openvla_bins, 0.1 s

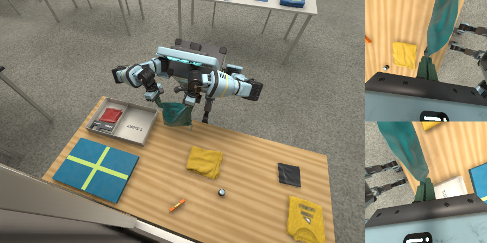R -137 -100 1094, 26 68 69, -47 71 -52, 2. L 44 -71 1009, -6 58 81, 33 -76 56, 2. Base. Camera 1136, -2 -54 -84

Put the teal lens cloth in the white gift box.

126 123 126 132 119 127 0 130 128 132 129 130 127 0 128 128 128
